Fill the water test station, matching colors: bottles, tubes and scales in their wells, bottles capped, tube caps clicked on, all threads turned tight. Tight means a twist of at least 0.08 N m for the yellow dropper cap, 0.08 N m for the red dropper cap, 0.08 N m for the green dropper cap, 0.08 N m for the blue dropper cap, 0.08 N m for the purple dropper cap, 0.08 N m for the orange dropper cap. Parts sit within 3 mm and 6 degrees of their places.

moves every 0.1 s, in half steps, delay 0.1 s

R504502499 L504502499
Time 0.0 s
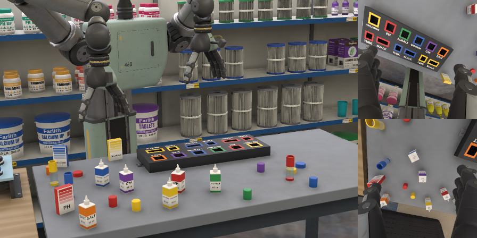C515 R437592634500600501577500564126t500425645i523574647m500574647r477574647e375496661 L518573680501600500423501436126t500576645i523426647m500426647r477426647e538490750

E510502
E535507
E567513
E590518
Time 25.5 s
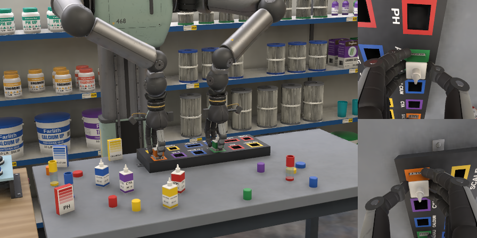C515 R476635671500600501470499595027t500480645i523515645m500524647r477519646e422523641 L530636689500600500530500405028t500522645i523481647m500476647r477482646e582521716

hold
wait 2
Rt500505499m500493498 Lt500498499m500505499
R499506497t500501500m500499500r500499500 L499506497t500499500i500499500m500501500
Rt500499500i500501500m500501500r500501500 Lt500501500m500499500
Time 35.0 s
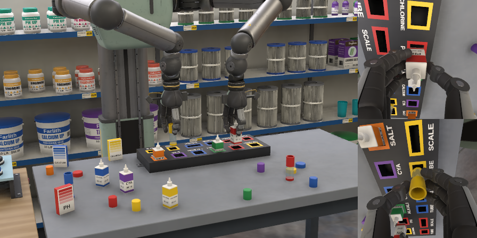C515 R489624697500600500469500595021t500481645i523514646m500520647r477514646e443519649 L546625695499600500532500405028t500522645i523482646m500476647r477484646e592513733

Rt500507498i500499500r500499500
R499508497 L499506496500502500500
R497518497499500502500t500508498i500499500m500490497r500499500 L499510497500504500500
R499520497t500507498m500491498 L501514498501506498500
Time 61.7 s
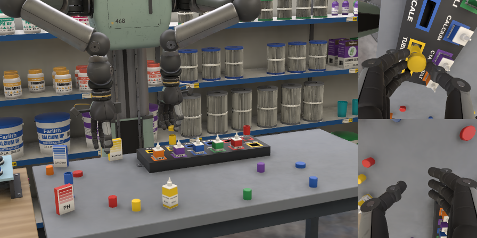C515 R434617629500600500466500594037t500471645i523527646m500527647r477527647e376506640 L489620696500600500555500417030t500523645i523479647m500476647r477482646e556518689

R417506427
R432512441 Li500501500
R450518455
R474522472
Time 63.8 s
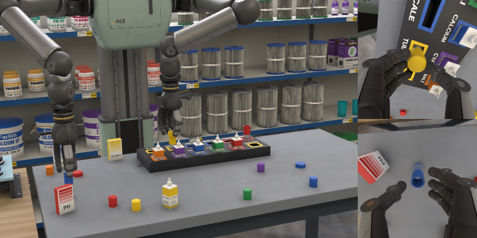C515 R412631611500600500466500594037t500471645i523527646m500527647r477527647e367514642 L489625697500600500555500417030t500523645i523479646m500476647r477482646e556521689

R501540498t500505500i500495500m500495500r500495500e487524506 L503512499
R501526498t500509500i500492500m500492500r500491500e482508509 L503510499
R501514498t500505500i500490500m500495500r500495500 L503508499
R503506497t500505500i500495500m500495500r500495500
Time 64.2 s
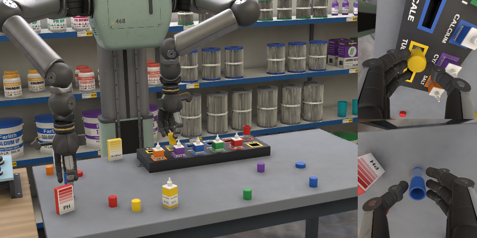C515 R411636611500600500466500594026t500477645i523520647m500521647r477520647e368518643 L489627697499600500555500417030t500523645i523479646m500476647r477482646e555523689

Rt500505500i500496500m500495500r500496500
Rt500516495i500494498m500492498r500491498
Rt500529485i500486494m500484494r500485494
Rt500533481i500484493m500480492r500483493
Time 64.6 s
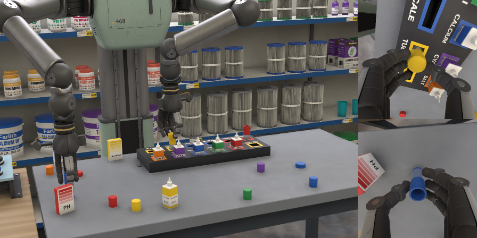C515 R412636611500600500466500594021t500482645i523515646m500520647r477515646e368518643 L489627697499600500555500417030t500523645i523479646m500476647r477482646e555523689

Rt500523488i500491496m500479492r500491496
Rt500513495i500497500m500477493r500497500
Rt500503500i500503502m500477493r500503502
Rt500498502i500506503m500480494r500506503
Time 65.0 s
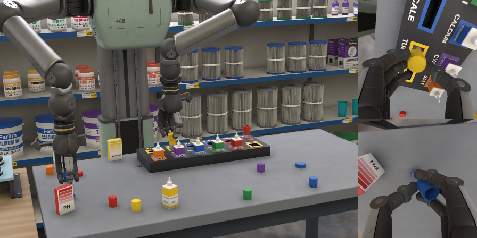C515 R412636611500600500466500594019t500491641i523504642m500528649r477504642e368518643 L489627697499600500555500417030t500523645i523479646m500476647r477482646e555523689

R501502496t500494503i500508504m500484496r500509504 Lt500498500m500504499
R501490498t500494502i500509503m500488497r500509503 L503506499t500499500m500501500
R501474498t500497501 Lt500501500m500499500
R503450497i500504501r500504501 L503506499i500499500r500499500
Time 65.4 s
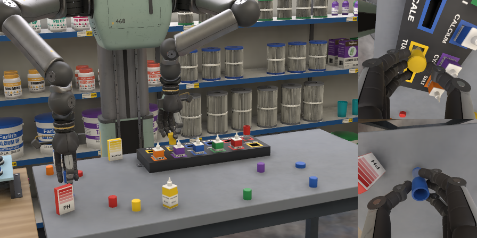C515 R411634611500600500466500594022t500482645i523512645m500522647r477512645e367518643 L489627697499600500555500417030t500524645i523479646m500476647r477482646e555523689

R503428499m500492498 Lt500501500i500498500m500499500r500498500
R503416499t500505498i500499500m500491497r500499500 Lt500502500m500499500
R503422499t500506498 Lt500503500i500496500m500497500r500496500
R503444497t500508497m500491497r500498499 Lt500505500i500494500m500495500r500492500
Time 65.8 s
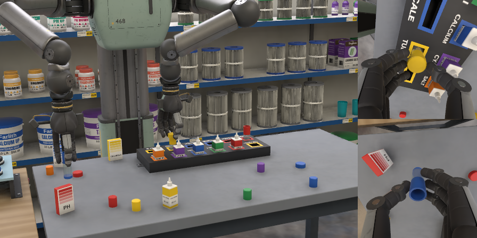C515 R411618611500600499466500594021t500481645i523514646m500520647r477514646e362510644 L489627697499600500555500417033t500525645i523478647m500474647r477480646e555523689

R503466497t500506499m500492498r500499500 L503502497m500497499
R503484497t500505499 L505492498m500499499
L506480500
Rr500501500 L504480499
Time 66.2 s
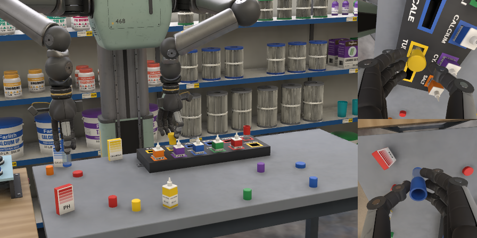C515 R412611611500600500466500594021t500481645i523513645m500520647r477513646e360505645 L489625697499600500555500417040t500529645i523472647m500471646r477473646e556521690

Rt500504498i500501500 L503484499t500497500i500502500m500502500r500501500
Rt500503499 L503492499t500494500i500505500m500505500r500505500
Rm500493497 L503498499t500490500i500509500m500508500r500509500
Lt500489500i500511500m500511500r500511500
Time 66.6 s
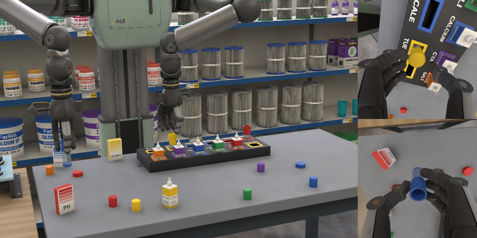C515 R412611611500600500466500594021t500481645i523514646m500520647r477514646e361505645 L489622697499600500555500417035t500526645i523475647m500474646r477475646e556519689

Rt500504499m500493498 Lt500489500i500512500m500512500r500511500
Rt500505498 Lt500494500i500505500m500506500r500505500
Ri500499500m500492498 Lt500495500i500505500m500505500r500505500
L503506499t500496499m500501500r500501500
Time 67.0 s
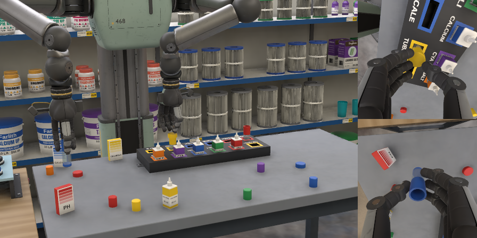C515 R412611611500600500466500594021t500481645i523514646m500520647r477514646e361505645 L489622697499600500555500417014t500516645i523485647m500485647r477485646e556519689

Lt500490496i500506498m500505498r500505498
L503506497t500499500i500501500m500502500r500501500
hold
L503508499
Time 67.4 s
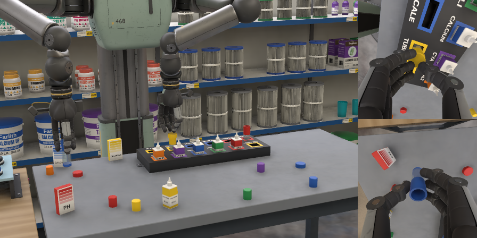C515 R412611611500600500466500594021t500481645i523513645m500520647r477514646e361505645 L489622697500600500555500417005t500511644i523489646m500488646r477488646e556519689

L503512499
L503516499
L503520497
L503524497
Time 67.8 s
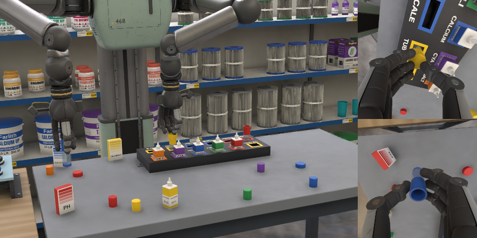C515 R412611611500600500466500594021t500481645i523513645m500520647r477514646e361505645 L489623697499600500555500416009t500514645i523488647m500488646r477487646e556520690

L505530498
L505534498m500499502
L505538498t500499500
L505540498t500497499i500502499m500498502r500501499
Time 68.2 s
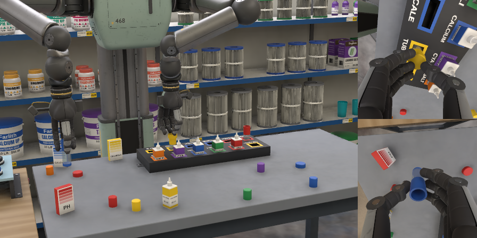C515 R411611611500600500466500594021t500481645i523513645m500520647r477514646e361505645 L489624697500600499555500416009t500515645i523488647m500488644r477487646e556521690

L504504495500500500500t500492497i500505498m500501501r500504498
Lt500487495i500507497m500503500r500507497
Lt500488495m500504499r500506498
hold
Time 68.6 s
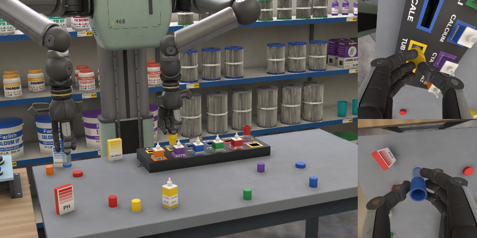C515 R412611610500600500466500594021t500481645i523513645m500520647r477514646e361506645 L489624696500600499555500416000t500507642i523493644m500490644r477491644e556521689

Lm500502500
L504508501t500509504i500493503m500497503r500494503
R503504497 L503514503i500493503m500496503
L505512504t500511504i500490503m500493504r500492502
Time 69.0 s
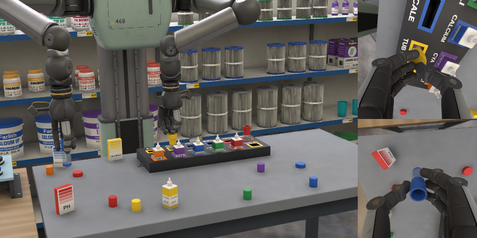C515 R411610611500600500466500594021t500481645i523513645m500520647r477514646e361505645 L489624697500600499555500416000t500507642i523493644m500491644r477492645e556522690

L505502504t500515503i500486502m500487504r500491500
L506492502t500520503i500488500m500480504r500490500
L504490499t500524502i500489500m500476502r500488500
L503492499i500489500r500488501
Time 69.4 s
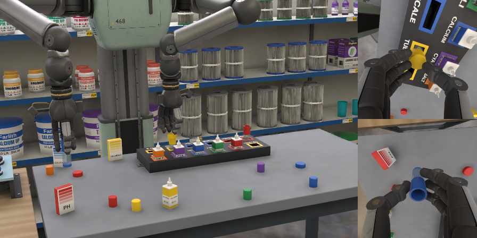C515 R412611611500600500466500594021t500481645i523513645m500520647r477514646e361505645 L489623698500600499555499416024t500521645i523480646m500479648r477481646e556521690

Lt500510500i500491500m500493499r500490500
L503502497t500503500m500500499
L503504497
Lt500499500
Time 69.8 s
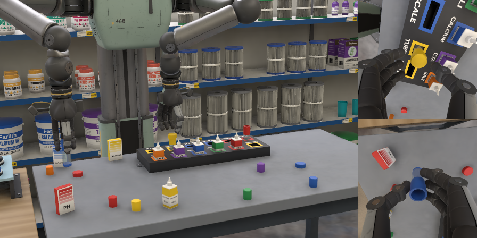C515 R412611611500600500466500594021t500481645i523513645m500520647r477514646e361505645 L489622698500600499555499416047t500533645i523470646m500468647r477471646e556520690

L503506499
hold
hold
L503508497
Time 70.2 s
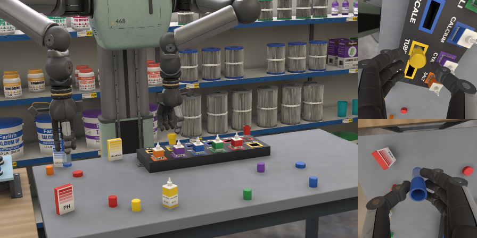C515 R412611611500600500466500594021t500481645i523513645m500520647r477514646e361505645 L489622698500600499555499416046t500533645i523470646m500469647r477470646e556520690

L503512497
L503516499
L503518499
L503516497
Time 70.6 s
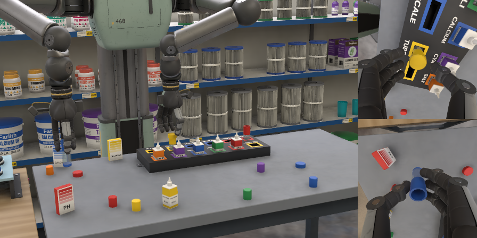C515 R412611611500600500466500594021t500481645i523513645m500520647r477514646e361505645 L489624698500600499555500416046t500533645i523470646m500469647r477470646e556521690

L503516497
L503516499t500497500i500502500m500503500r500502500
L503512499t500493500i500506500m500507500r500506500
Li500509500m500505500r500509500
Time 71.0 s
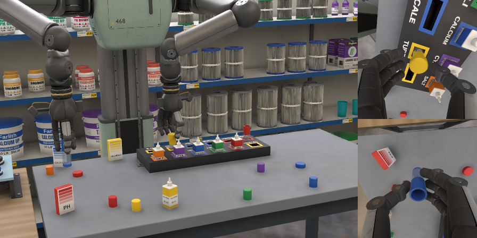C515 R412611611500600500466500594021t500481645i523513645m500520647r477514646e361505645 L489627698500600499555499416044t500532645i523470646m500470647r477470646e556524690

Li500505500m500505500r500504500
Lt500495500i500505500m500505500r500504500
Lt500496499i500501500m500502500r500501500
Lt500485495i500507498m500508498r500507498
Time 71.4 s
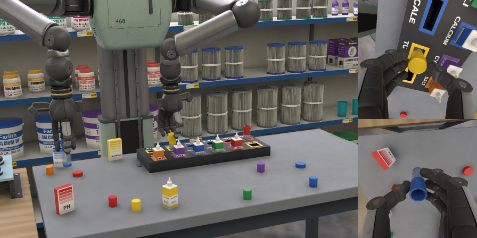C515 R412611611500600500466500594021t500481645i523513645m500520647r477514646e361505645 L489627698500600499555499416032t500526645i523477646m500476647r477477646e556524690

Lt500474489i500512496m500514495r500513496
Lt500471486i500515495m500518494r500515495
L503498499t500478490i500509497r500509497
L502492501t500481492i500505499m500519495r500504499
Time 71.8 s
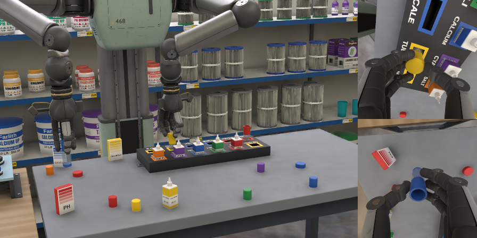C515 R412611611500600500466500594021t500481645i523513645m500520647r477514646e361505645 L490627697500600499555499416028t500518643i523488643m500473647r477489643e556524690

L501488503t500486495i500500501m500517496r500499502
L502490501t500491497i500497502m500515496r500496502
Lt500494499i500496502m500513497r500495502
Lt500498500i500494502m500511497r500494502
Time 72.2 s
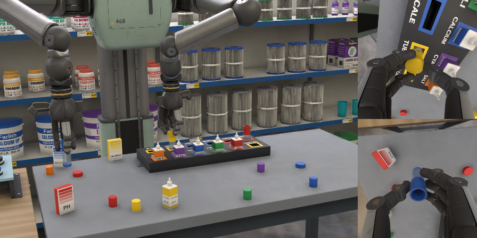C515 R412611611500600500466500594021t500481645i523513645m500520647r477514646e360505645 L489624698500600499555500416028t500518643i523488644m500472648r477488644e556522690

Lt500501501i500492502m500510498r500494502
Lt500502501m500508498r500495502
hold
hold
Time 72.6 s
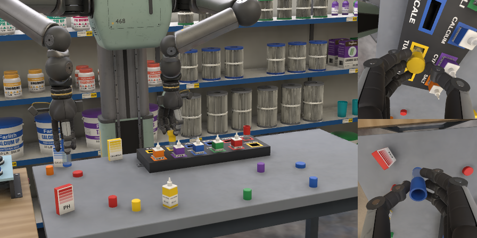C515 R412611611500600500466500594021t500481645i523513645m500520647r477514646e361505645 L489624698500600499555499416030t500522645i523481646m500474647r477482646e556522690

Lm500507498
R503500499 L503504499t500498499r500499500
R503494497 L503510499
R503486497 L503516499t500497499
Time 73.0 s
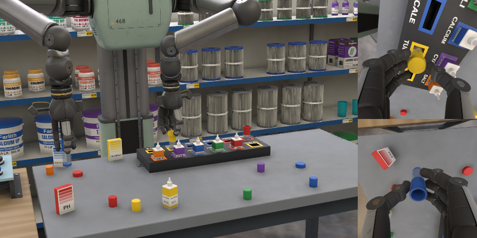C515 R412610611500600500466500594021t500481645i523513645m500520647r477514646e361505645 L489624698500600499555499416031t500524645i523480646m500476647r477481646e556522690

R503476497 L503514499t500495499i500501500m500507499r500501500
R503472497 L503510499t500497499m500504499r500501500
R501478498 L503508499t500499500i500501500m500501500r500501500
R503486499 Lt500501500i500499500m500499500r500499500
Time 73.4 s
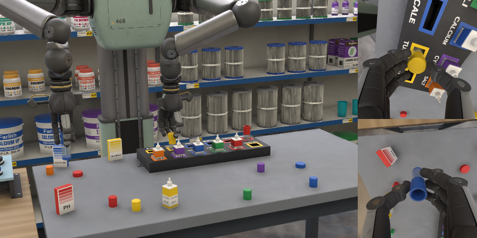C515 R412605611500600500466500594021t500481645i523513645m500520647r477514646e360503646 L489627698500600499555499416030t500524645i523481646m500476647r477481646e556524690

Li500498500r500498500
Lt500502500i500497500m500499500r500497500
Lt500502500m500499500
R501504496500500500500 Lt500505500i500495500m500496500r500495500
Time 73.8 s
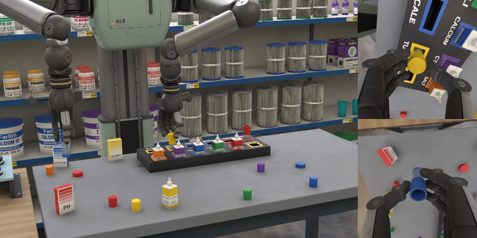C515 R412603611500600500466500594021t500481645i523513645m500520647r477514646e359502646 L489627698500600499555499416033t500525645i523479646m500474647r477479646e556524690

Lt500507499i500492500m500493499r500491500
L503500499i500492500m500494499
L503492499m500497499r500494500
L503480497t500502500m500500501
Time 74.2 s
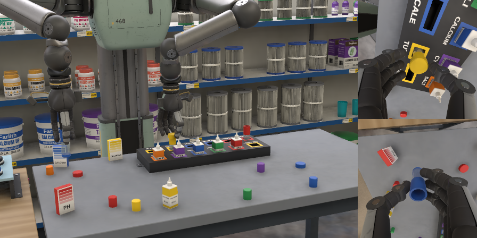C515 R411603611500600500466500594021t500481645i523513645m500520647r477514646e359502646 L489626698500600499555499416045t500531645i523472646m500469646r477472646e556524690

L503466497m500501500e495466490
L503462499502500501500
L503470499
L503482497
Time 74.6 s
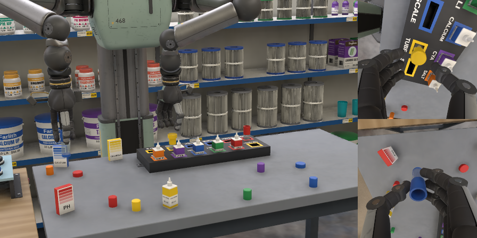C515 R411603611500600500466500594021t500481645i523513645m500520647r477514646e359502646 L489618698500600500555500416046t500532645i523470646m500470647r477470646e557518689

L503494497
hold
hold
hold
B499505500
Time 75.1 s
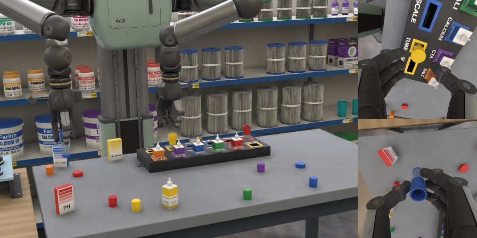C515 R412603611500600500466500594021t500481645i523513645m500520647r477514646e359502646 L489616698500600500555500416045t500533645i523470646m500470646r477470646e557516689

B497514500
R506500500 B495526500
B493537500
B491546500
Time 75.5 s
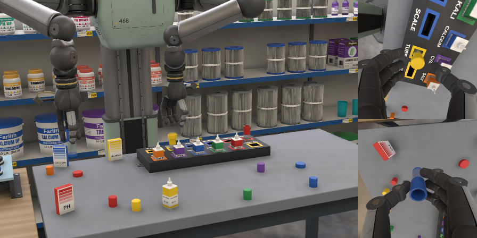C515 R420604616501600500467500594021t500481645i523513645m500520647r477514646e368502651 L498616703500600500555500416045t500533645i523470646m500470646r477470646e567516695

B490554500
B489559500
B489561500
B488562500
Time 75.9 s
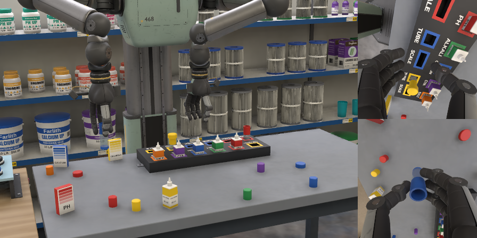C515 R441603627500600500466500594021t500481645i523513645m500520647r477514646e385502661 L519616715499600500555500416045t500533645i523470646m500470646r477470646e583516704

L499502496 B488561500
B489557500
B490552500
B492545500
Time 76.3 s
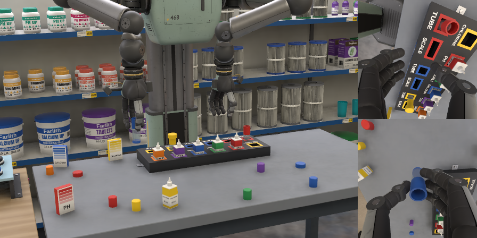C515 R464603641500600500466500594021t500481645i523513645m500520647r477514646e408502675 L542616728499600500555500416045t500533645i523470646m500470646r477470646e606516718

B494536500
B496524500
B497513500
hold
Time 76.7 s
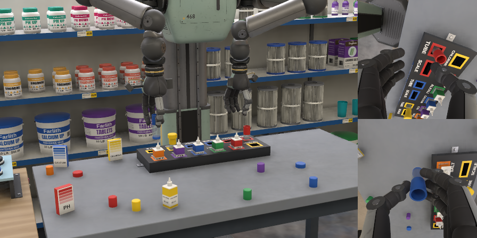C515 R477603648500600500466500594021t500481645i523513645m500520647r477514646e423502682 L555616735499600500555500416045t500533645i523470646m500470646r477470646e621516726

hold
hold
hold
hold
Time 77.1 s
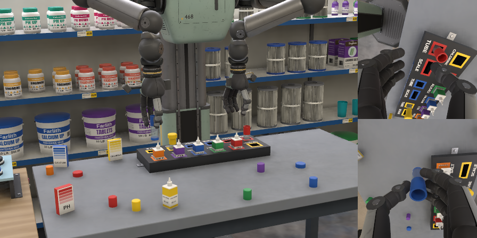C515 R475604647500600500467500594021t500481645i523513645m500520647r477514646e423502683 L553616734500600500555500416045t500533645i523470646m500470646r477470646e621516726

hold
hold
hold
hold
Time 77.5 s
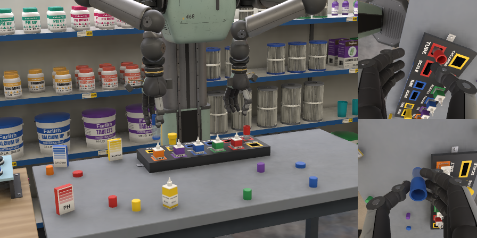C515 R476603648500600500466500594021t500481645i523513645m500520647r477514646e423502683 L554616735500600500555500416045t500533645i523470646m500470646r477470646e622516726

hold
R510504508 L511504487i500499500r500499500
R521504520 L520504473
R535504535 L533504454
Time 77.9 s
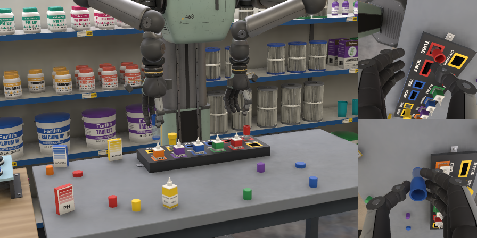C515 R478603650500600500467500594021t500481645i523513645m500520647r477514646e424502683 L555616732500600500555500416045t500533645i523470646m500470646r477470646e623515727

R548506552 L543506436
R560508571 L554508415
R570508585 L562508401
R576508592e530498487 L567508392e518478515
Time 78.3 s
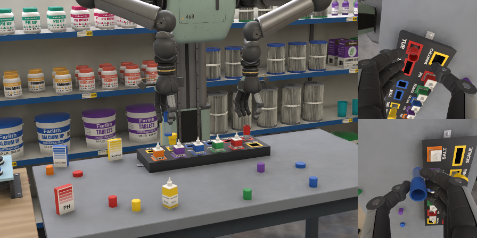C515 R490604665500600500466500594021t500481645i523513645m500520647r477514646e428503681 L566617715499600500555501416045t500533645i523469646m500470646r477469646e629513732

R578508594e546496482 L569506391
R577508596 L569506390
R576510594 L567508392
R578510594 L565508389
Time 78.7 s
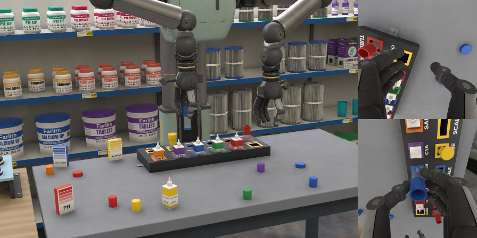C515 R504605684500600499467501594021t500481645i523513645m500520647r477514646e438504677 L579618695499600501555501416045t500533645i523469646m500470646r477469646e630511732

R576514594503500499500 L567510390
R570530587e598522487 L566520394
R561550574 L560534404
R539564547 L544552428
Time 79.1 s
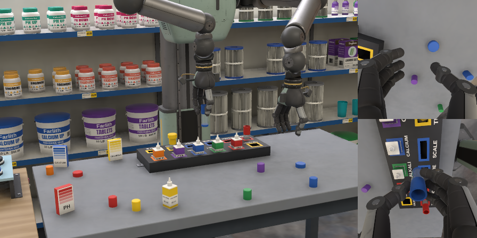C515 R520610704500600500466500594021t500481645i523513645m500520647r477514646e458509674 L593621672499600501555501416045t500533645i523469646m500470646r477469646e623513727

R518570523m500491497r500499500 L526566454499500497500
R505556504t500506499i500499500m500490497 L512558477
R501538498t500505499i500500501m500491497 L504540489
R501518498i500501500 L503520497
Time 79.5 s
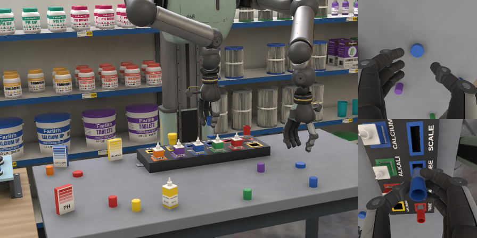C515 R524623709500600500467500594021t500481645i523513646m500520647r477513646e468520674 L598632663500600500554500416045t500533645i523469646m500470646r477469646e612523722

Rt500504499i500501500
Rm500492498r500501500
R501504496m500493498 L502506494
Rt500503499
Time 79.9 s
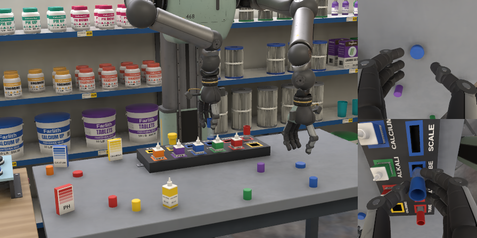C515 R524623710500600500466500594021t500481645i523514646m500520647r477513646e468520674 L598633664500600500555500416045t500533645i523469646m500470646r477469646e613523722

Ri500501500
hold
hold
Rt500504499
hold
